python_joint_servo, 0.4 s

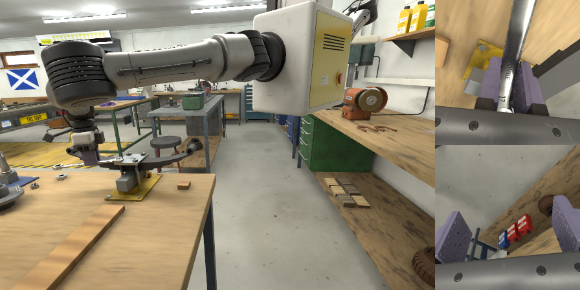R joints 19 125 -22 139 114 -66 31, 274 -415 336, 0 0 -100, 0 -100 0, 94. L joints 65 80 -81 95 85 -75 73, 438 548 129, 0 0 -100, 85 -52 0, 18. Torso joints 446. Base. Camera -347 710 383, 70 -65 -30, -69 -72 -4
right.servo_j([0.333, 2.185, -0.384, 2.422, 1.985, -1.159, 0.542])
right.gripper.move(0.094)
left.servo_j([1.135, 1.401, -1.408, 1.653, 1.479, -1.310, 1.276])
left.gripper.move(0.018)
torso.move(0.446)
base.move(0.000, 0.000, 0.000)

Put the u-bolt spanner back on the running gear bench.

right.servo_j([0.332, 2.185, -0.383, 2.422, 1.985, -1.158, 0.543])
left.servo_j([1.133, 1.412, -1.404, 1.646, 1.485, -1.311, 1.296])
left.gripper.move(0.000)
